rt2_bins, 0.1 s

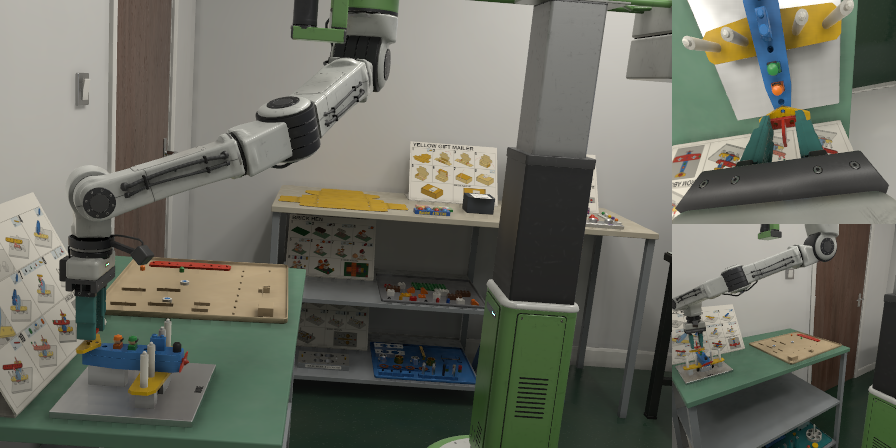R 746 431 106, 0 0 -100, 0 100 0, 33. Base. Camera 383 1546 528, -2 -98 -20, -100 0 7

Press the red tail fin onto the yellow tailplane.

0 128 128 126 128 128 128 255 128 128 128
